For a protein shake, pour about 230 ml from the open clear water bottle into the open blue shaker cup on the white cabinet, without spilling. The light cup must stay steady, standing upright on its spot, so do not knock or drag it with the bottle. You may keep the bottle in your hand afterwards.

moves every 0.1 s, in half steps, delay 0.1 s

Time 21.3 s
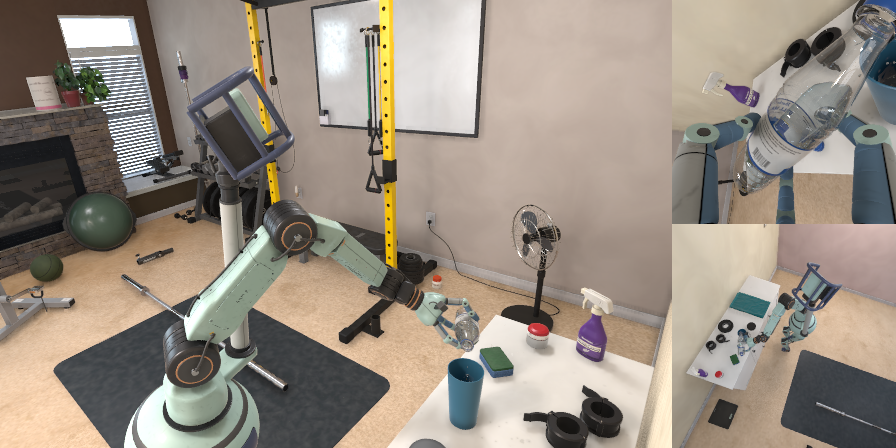C522 R577683487583552480445583489077t500463646i542528648m457529648e469591468

R498512501467494505500
R500506504466492503500
R501502506465488501500
R502502508467488500500
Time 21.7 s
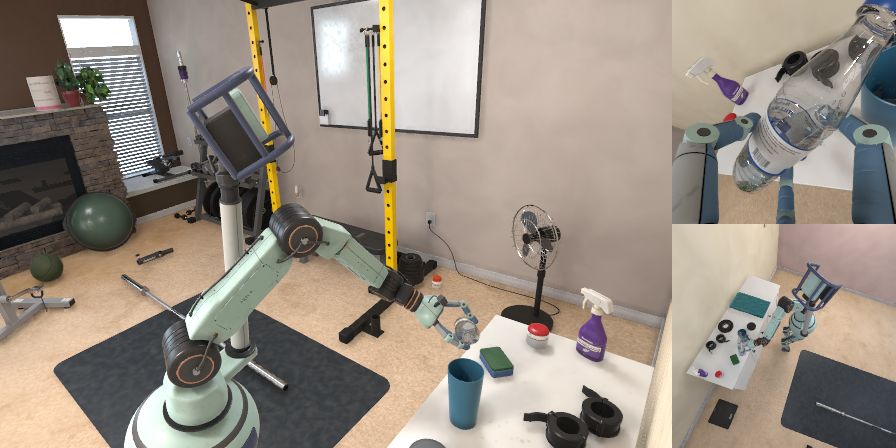C522 R577685487583549472444575465077t500463646i542528648m457529648e471594472

R502502508467488500500
R501504511467488500500
R501502511469488500500
R503500510469488500500
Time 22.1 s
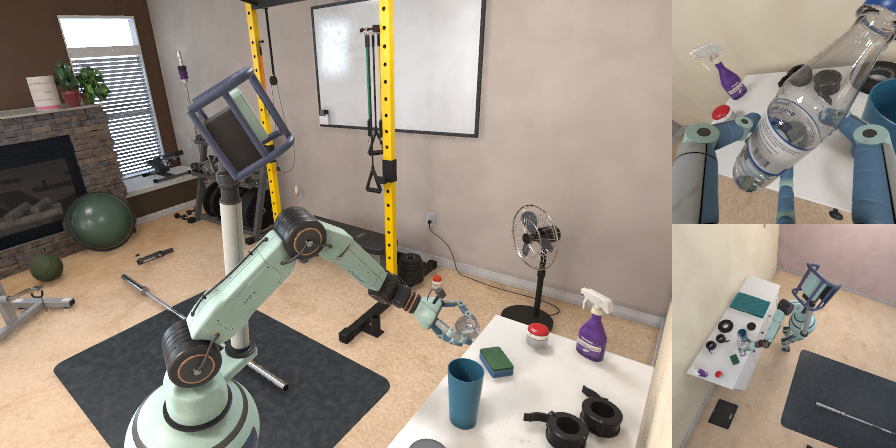C522 R577686489585541468448562442077t500463646i542528648m457529648e473598475

R503502510468488502500
R503502510467486500500
R503502510467486500500
R502500508467488500500
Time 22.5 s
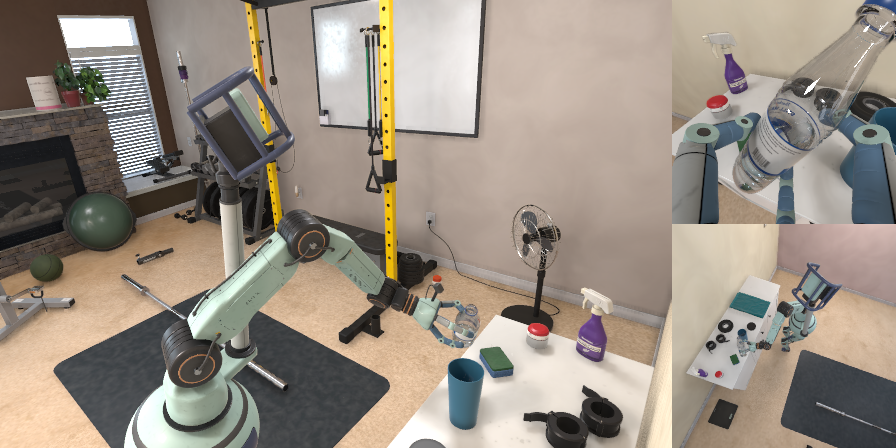C522 R578686491588533467455545423077t500463646i542528648m457529648e474601478

R502498508467488500500
R500500509467488500500
R501502506467488500500
R500500504467488500500
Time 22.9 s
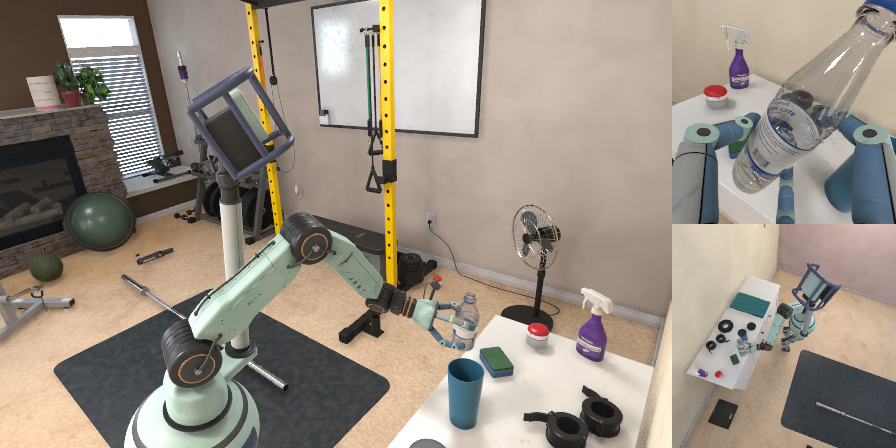C522 R579686493591525468462523410077t500463646i542528648m457529648e476603480

R502500504470488501500
R501500502474490501500
R500500500479492502500
R498500501485494501500
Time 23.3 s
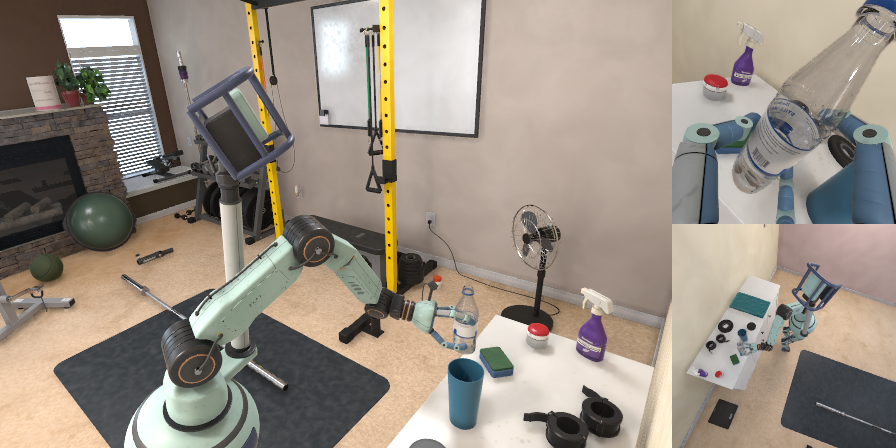C522 R579686494594519471471501404077t500463646i542528648m457529648e477605480

R500500500491496500500
hold
hold
hold
